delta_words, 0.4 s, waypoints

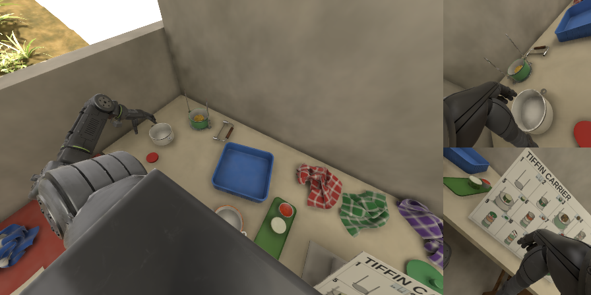R 333 557 -294, 0 100 0, 57 0 82, 81, tips 13 -10 103, 18 89 104, 3 90 105, -11 90 102, -24 88 86. L -369 532 494, 0 100 0, -71 0 -71, 81, tips 12 10 103, 18 -89 104, 4 -90 106, -11 -89 102, -24 -88 86. Base. Head 35 55. Camera 1474, 0 82 57, 100 0 0

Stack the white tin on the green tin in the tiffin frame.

R tipaway 0 L right 1 down 20 close 24t500483501i500517501m500513500r500514500l500508505 B500500500
